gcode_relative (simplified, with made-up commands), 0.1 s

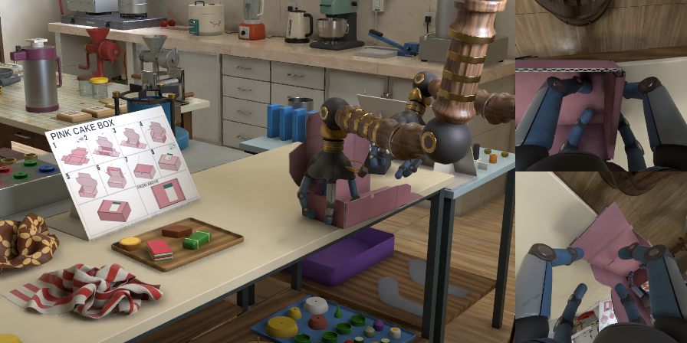R 560 -217 80, 4 55 -83, 2 83 55, 92, tips 0 -56 179, 55 0 179, 0 55 179, -56 0 179. L 549 112 21, 2 7 -100, -67 74 4, 57, tips 0 40 179, 38 3 177, -1 -37 177, -39 0 179. Base. Camera -624 1669 734, 65 -70 -29, -74 -68 0

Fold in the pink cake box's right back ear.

T1 G91 G1 X5.2 Y-0.8 Z-4.0 A0.1 B0.3 C0.3 S92.2
T2 G91 G1 X0.0 Y0.0 Z0.0 A0.0 B0.0 C0.0 S61.2
T2 M100 (middle) 0.2 -1.2 0.8
